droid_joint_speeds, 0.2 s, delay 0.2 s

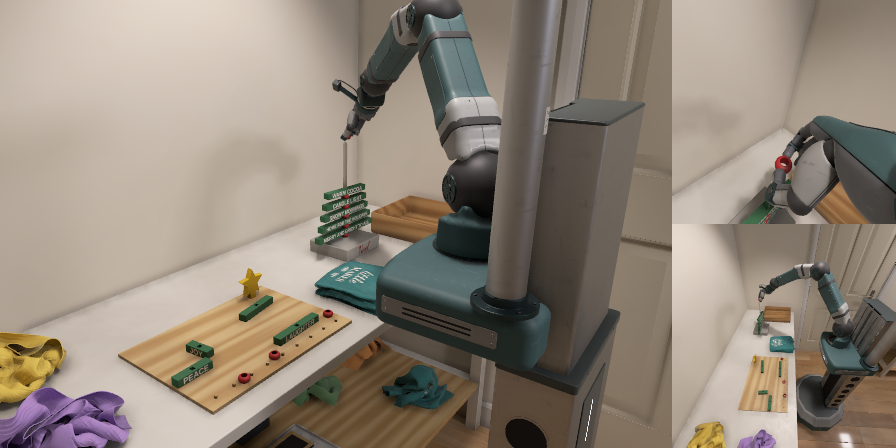R joints 38 33 86 15 42, 630 -407 1079, 44 16 -88, 34 -94 0, 10, tips 18 29 106, 18 63 108, 6 44 68. Torso joints 647. Base. Camera -283 837 1371, 57 -75 -33, -80 -61 0

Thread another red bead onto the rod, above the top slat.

[0.00, 0.04, 0.01, -0.05, 0.00, 0.93, 0.000, 0.000, 0.000, 0.000, 0.000, 0.000, 0.000, 0.000, 0.000, 0.000, 0.000, 0.000, 0.00]
